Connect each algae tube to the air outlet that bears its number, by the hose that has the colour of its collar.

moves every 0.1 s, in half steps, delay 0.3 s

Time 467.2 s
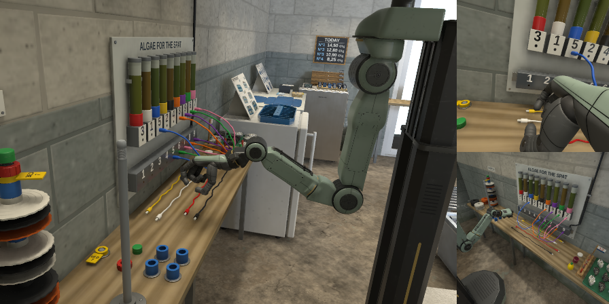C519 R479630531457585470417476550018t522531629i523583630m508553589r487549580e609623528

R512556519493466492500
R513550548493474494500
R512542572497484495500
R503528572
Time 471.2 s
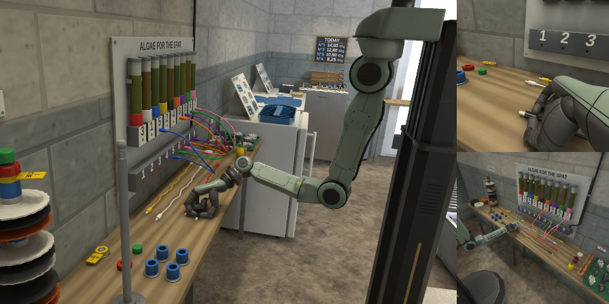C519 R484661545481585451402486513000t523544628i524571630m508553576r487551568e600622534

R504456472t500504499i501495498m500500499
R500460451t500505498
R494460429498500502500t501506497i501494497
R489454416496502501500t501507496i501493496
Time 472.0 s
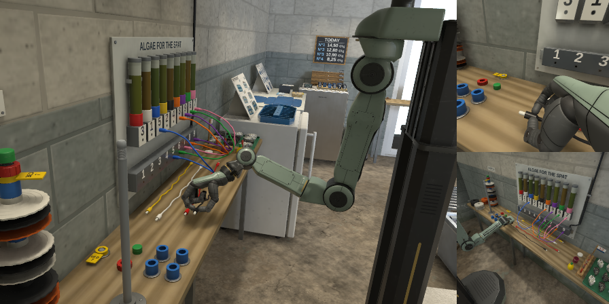C519 R482645528480584450402486515000t523544628i524571630m508554575r487552567e603623531

R476400468493510505500
R475400472493508505500
R474400476493508505500
R473400480495508503500
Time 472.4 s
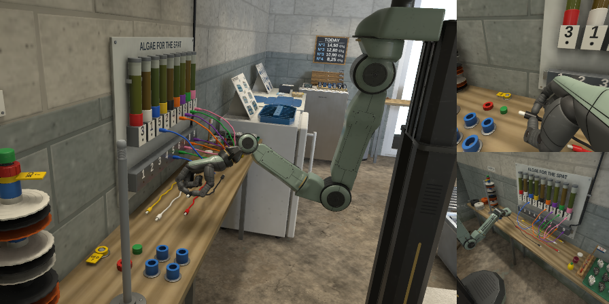C519 R477624518473581447404484524000t523544628i525571630m508554575r487552567e600622530

R473398484497506504500
R470398486497506505500
R470398488495506505500
R469398490495504503500
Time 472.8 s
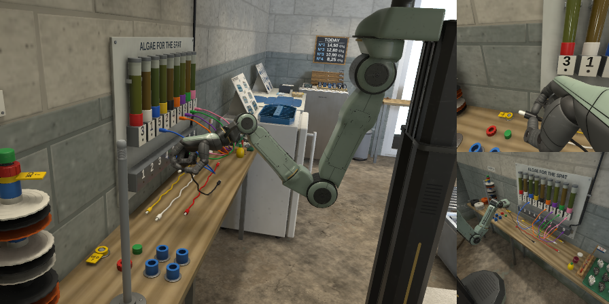C519 R470599513467577446407482531000t523544628i525571630m508554575r487552567e583619531

R469398492497504504500
R469398493499506504500
R469398493499506504500
R469396493499506504500
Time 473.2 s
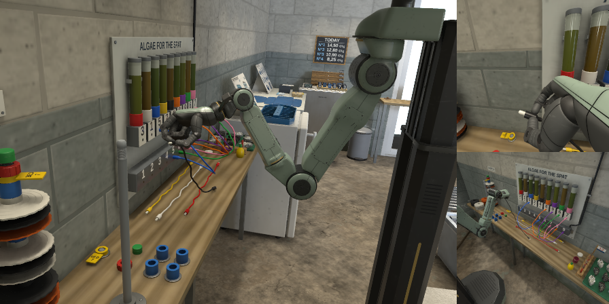C519 R464579511463575445409480535000t523544628i525571630m508554575r487552567e569614531

R469398493497504504500
R469398493497506505500
R468396495499506506500
R468400497499508506500
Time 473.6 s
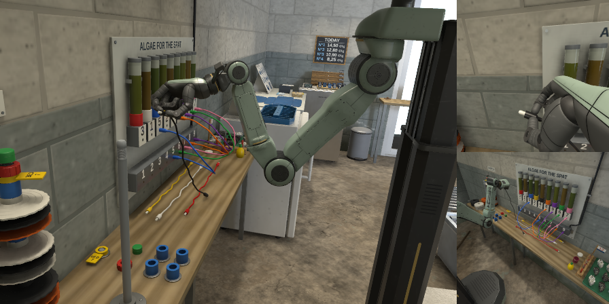C519 R456553509458573446411478540000t523544628i525571630m508554575r487552567e545599530

R468410508499516506500
R470434518499524506500
R483494533501530506500
R497552544501532506500
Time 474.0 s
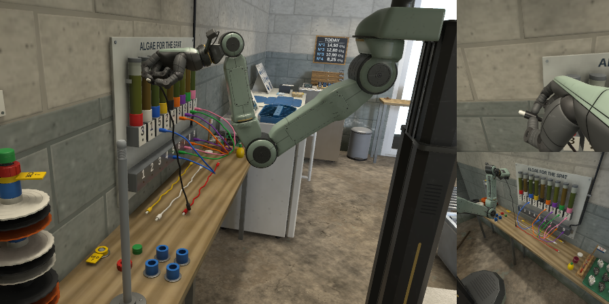C519 R450534509452571448414475545000t523544628i525571630m508554575r487552567e534587529

R507586546503530507500
R513598544503528505500
R516602540504526503500
R515602538504524503500
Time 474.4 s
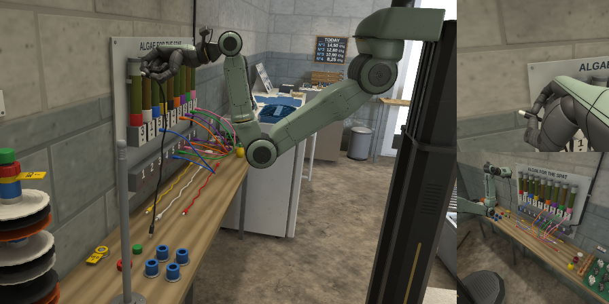C519 R446538518438568462429471564000t523544628i525571630m508554575r487552567e537591525

R515602538504524503500
R514602540502526500500t502508496i501492496
R514600540504526501500t502507497i501493497
R515598538506526499500t501506497i500494497
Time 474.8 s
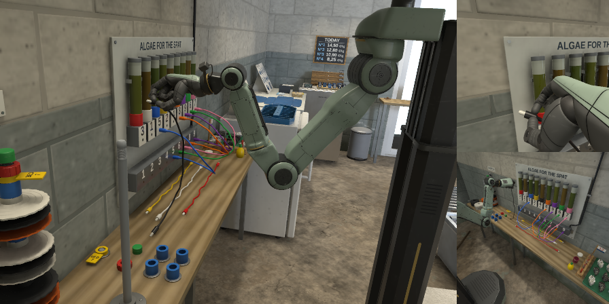C519 R449557527431567474441469574000t523544628i525571630m508554575r487552567e551603525

R515598538507526497500t501507497i501493497
R513598537507528497500t501504498i501496498
R513598537509530496500
R511598537512532492500
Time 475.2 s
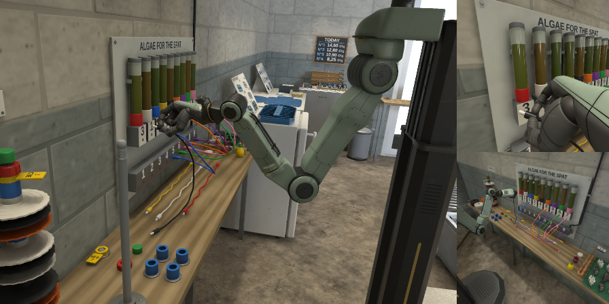C519 R452580536427568490456466583000t523544628i524571630m508554575r487552567e568613524

R511592535512532490500t501506498i501495498
R510588533513532488500t501507497i501494497
R509582535515534487500i501493496
R508576539513534486500i501494497
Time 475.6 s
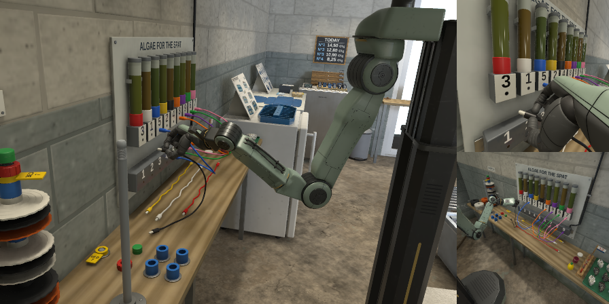C519 R455601545430571511475461589000t523544628i525571630m508554575r487552567e579618524

R506564548511532488500i501493496
R506554560508530489500t501509496i501492496
R504540568506528493500i501491495
R503526572503526495500
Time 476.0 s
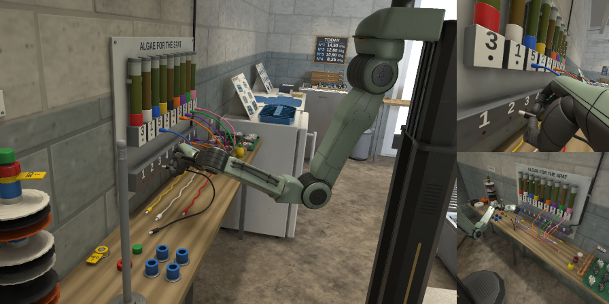C519 R457619555442574534493454588000t523544628i525571630m508554575r487552567e578617522

R503516576501524496500
R500510578500522500500
R500508578500520500500
R501508574500520500500
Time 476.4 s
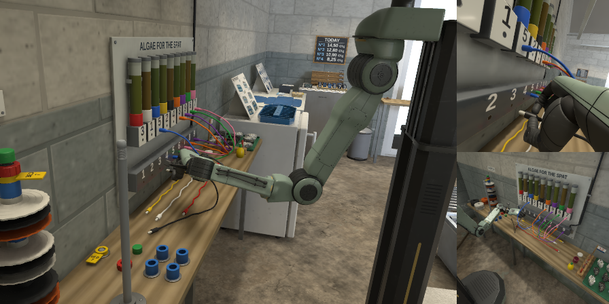C519 R459627571455575548509450586000t523544628i524571630m508554575r487552567e571615524

R501506564500518500500
R500506551500514500500
R499504533500508500500
R500502518500504500500t500507497i501493497
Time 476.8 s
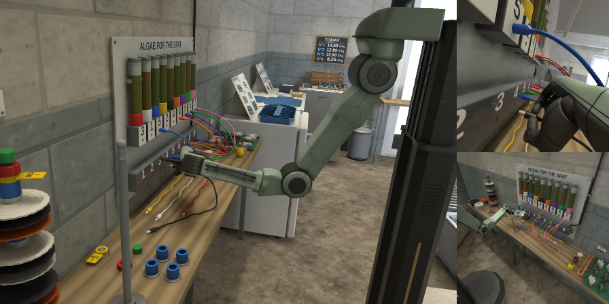C519 R459629588463575554522451584000t523544628i524571630m508554575r487552567e564611528

Rt500504498i501496498
hold
hold
hold
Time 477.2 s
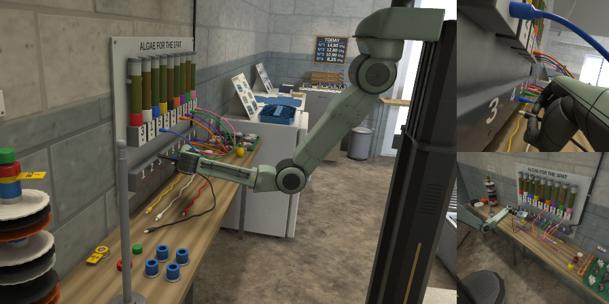C519 R459630595466575556527451583000t523544628i524571631m508554575r487552567e560609531

hold
R494498501500496498500
R487496501501492496500
R481494502501492496500
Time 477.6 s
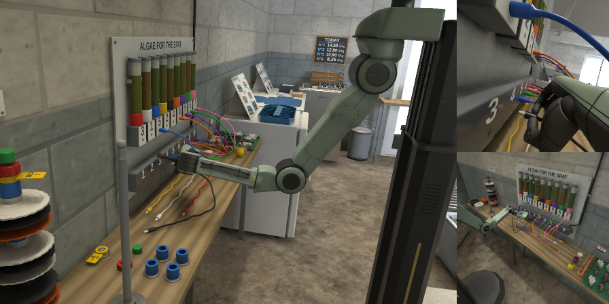C519 R459630595466575556527451583000t523544628i524571631m508554575r487552567e560609531

R477496501499492496500
R479498502
R485498503
R491500502
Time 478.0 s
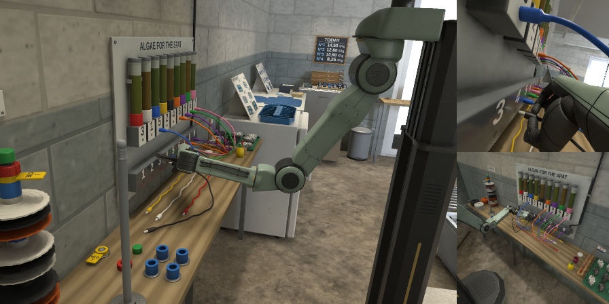C519 R455629595465576554520450584000t523544628i524571630m508554575r487552567e559608532

Rt501505498i501494498
Rt501506498i501493497
Rt501507497
Rt502510495i502490494m500500501r500500501
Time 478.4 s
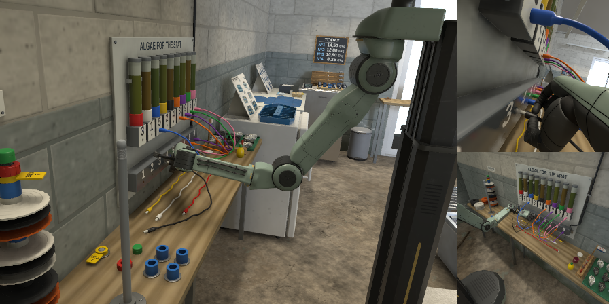C519 R454629595465577554520450584000t522544628i524571631m508554575r487552567e557607532

R494498499t503518490i503483490m500500502r500499502
R488498498t504524485i505477485r500499501
R484500499500504502500t504524486i501476484
R482504496502508502500i498475483m500500499r500501499
R484500497502510502500t507522486
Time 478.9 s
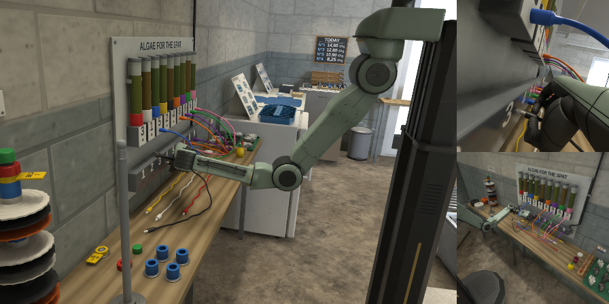C519 R453629596465576554521450584000t521545628i532572631m508554577r487551568e556607532

R484498501502510502500t507523486
R481498504499510504500
R479498504499510504500
R483498503
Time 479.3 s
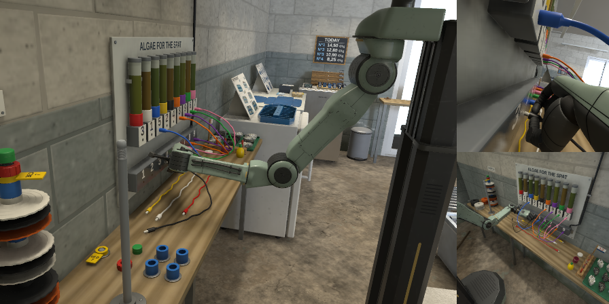C519 R451629595467575557527450582000t520545628i524572631m508554576r487552568e551603532

R485498503
hold
hold
hold
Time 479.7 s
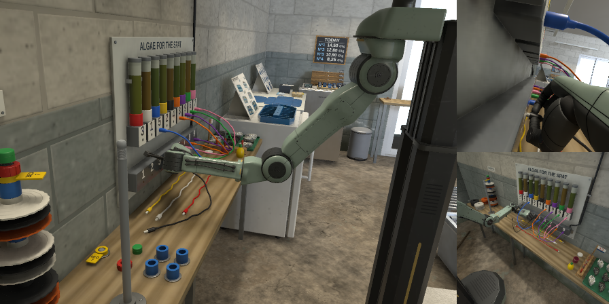C519 R450629595469575559532450580000t519546628i524572631m508554576r487552568e547600532

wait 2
R485498505
R482496507
R482496507
hold
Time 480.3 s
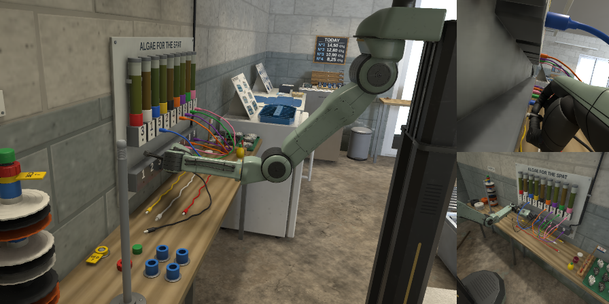C519 R450629596469575559532450581000t519545628i524572631m508554576r487552568e547600532

hold
R485498505t507522487i505477485
R491498502t503511495i502488494
R496498501t500499500i500499500
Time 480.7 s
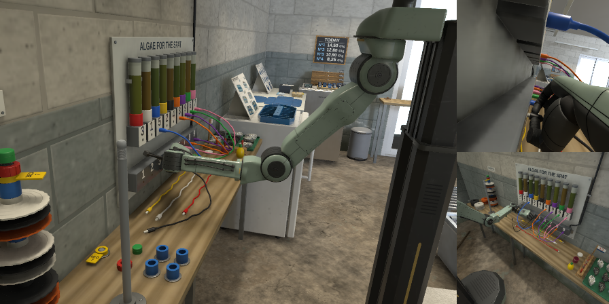C519 R450629596469575559532450581000t518545628i524572631m508554576r487552568e547600532

R500500500i500501500
R504502499
R515504499499502496500t501499500i500501500
R522502501498502491500t500498500i500501500
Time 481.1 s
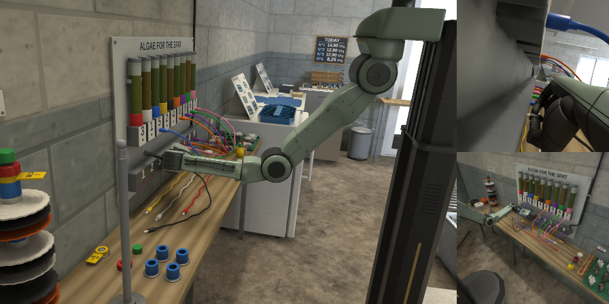C519 R450629596469575559532450581000t518544628i524572631m508554576r487552568e547600532

R526502501496500489500t500498500i500502500
R526500501498500491500t500498500
R516500499499500496500i500500499
Rt502498500i500499499m500499505r500498505
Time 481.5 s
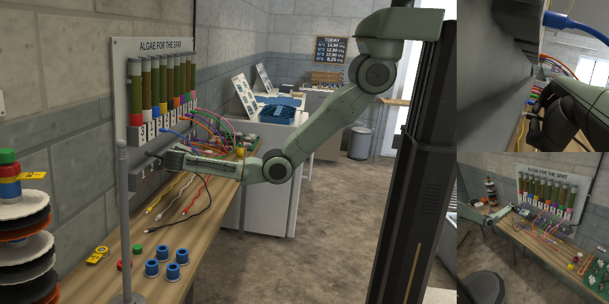C519 R452629595471576558531450581002t519543628i524574632m508554576r487552568e549601532

Ri500498500m500500507r500497508
Rt503499501i500499500m500500507r500497508
Rt502501501i500498500m500500509r500499507
Rt502504501i501495500m500499507
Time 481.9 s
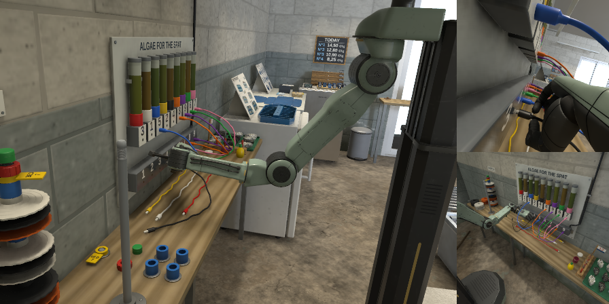C519 R456629595474578557529450582004t519541628i524575631m508553577r487551569e552604532

Rt501504500i501495500
Rt500504500i500495500r500500501
Rt500499500i500495500
Rt501502498i501496498
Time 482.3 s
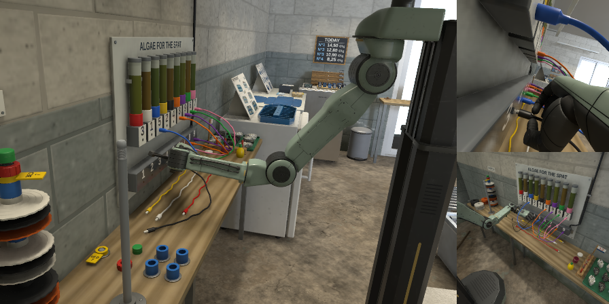C519 R456629595474578557529450582001t522542629i524572631m508552588r487549579e552603532

Rt502514493i503486492m500500497r500500497
Rt503524486i504479485m500500496
Rt504526484i505477484m500500496r500500496
Rt504525484m500500496r500500497
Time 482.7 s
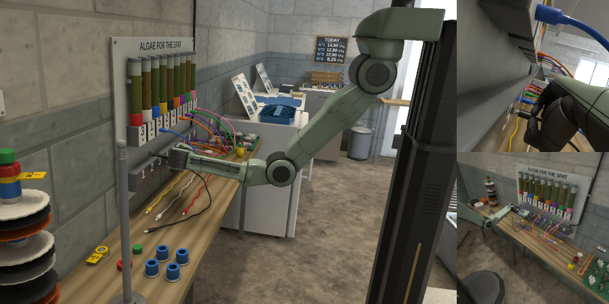C519 R456629595474578557529450582000t522543629i525567631m508552589r487549580e552603532

Ri505477484m500500496r500500497
R500498500500500500500t505525484m500500496r500500497
R500498500m500500496r500501497
Rm500500496r500501497
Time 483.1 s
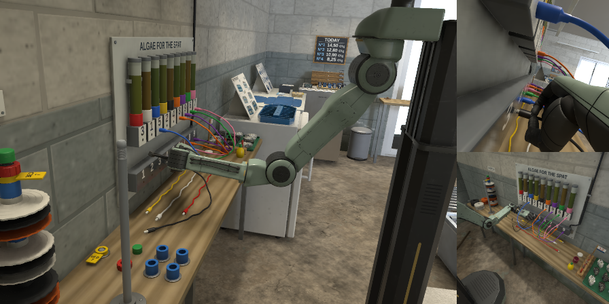C519 R456630596475578557529450582000t521545629i525566630m508552584r487549575e552603532

hold
R500496498m500501497r500501497
hold
hold
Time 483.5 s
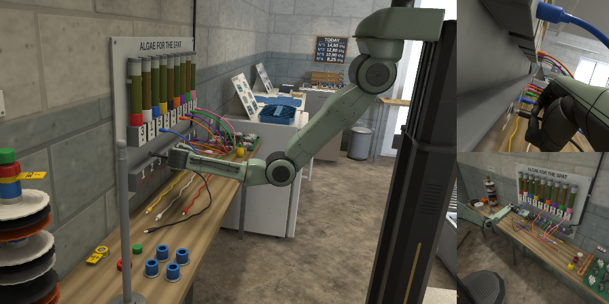C519 R456630596475578557529450582000t521545629i525566630m508552579r487550571e551603532

Rm500501499r500501499
R498498498
R493498496500502502500
R487498495502502502500
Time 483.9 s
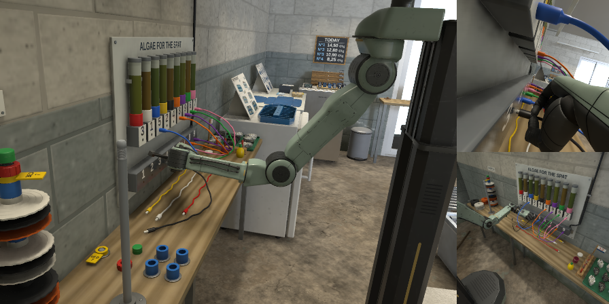C519 R456630596475578557529450582000t521545629i525566630m508553576r487551568e551603532

R480498496502502502500
R478498497
R474500497500500502500
R472500496
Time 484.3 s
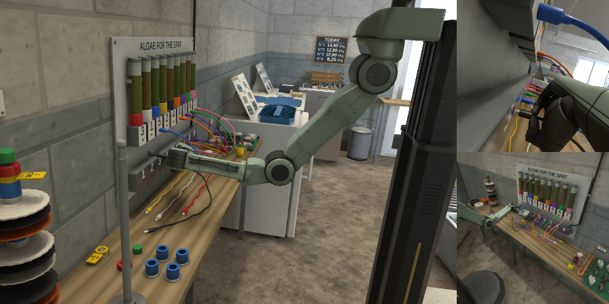C519 R456630595475578558531450581000t520546628i525566630m508554575r487551568e549602532

R473500494
hold
R481498494
hold
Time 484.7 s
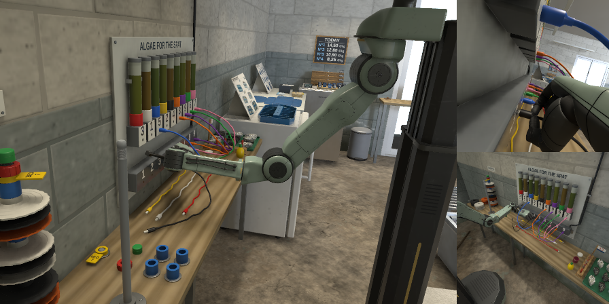C519 R454630595475578558533450580000t520547628i525566631m508554575r487551568e547600532

hold
R477500493
R473500492
hold
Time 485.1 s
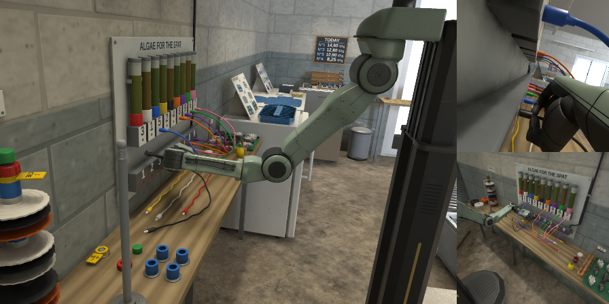C519 R454630595475578558533451581000t519547628i525567631m508554575r487551568e547600532

R477500495
R485498495
R496498497500498498500
R500498498
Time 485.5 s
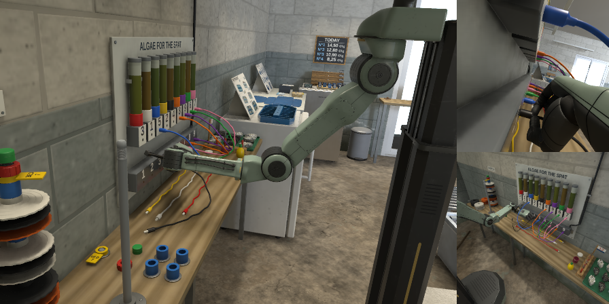C519 R454630595475578558533451580000t519548628i524567631m508554575r487551568e547600532

R503498496
hold
hold
R499498496
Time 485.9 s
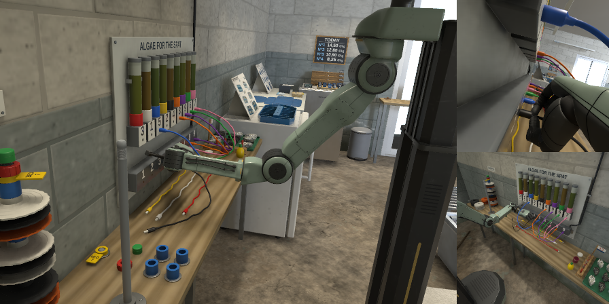C519 R454630595475578558532451581000t520547629i525567631m508554575r487551568e548601532

Rt505515489i504484489m500499503r500499502
R498498498t503499497i500501497m500498509r500497507
R501496496t502486500i498514500m500499508r500498509
R513484484500492500500t502483502i498516501m500500510
R528472475500486500500t500485502i498513501r500500505
